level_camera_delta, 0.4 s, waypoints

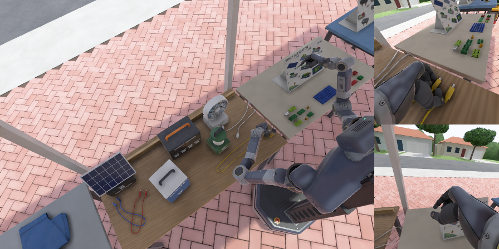R 620 1057 976, -57 80 15, -10 -25 96, 0, tips 15 35 125, 16 58 125, 6 43 74, -10 40 66, -22 39 60. L 427 1430 697, 48 88 -6, -11 0 -99, 14, tips 18 -26 106, 18 -68 107, 6 -43 75, -10 -40 66, -22 -39 60. Base. Camera 1426, -11 87 49, 99 13 0

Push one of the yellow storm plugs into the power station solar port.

R499500500500500500501t500500500i500500500m500500500r500500500l500500499 L500503499500500500499t499498501i500502501m500499500r500500499l500500500 B500500500
